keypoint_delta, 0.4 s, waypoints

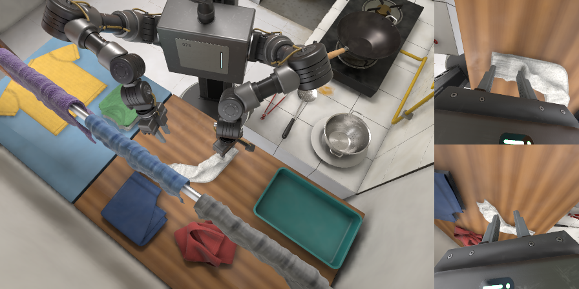R -201 869 391, 24 94 -25, 29 18 94, 30. L 30 936 358, 0 100 0, -68 0 -73, 45. Base. Camera 1751, -1 93 38, 100 1 0

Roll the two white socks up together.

R500500500 L499513499496499497502499504 B500500500
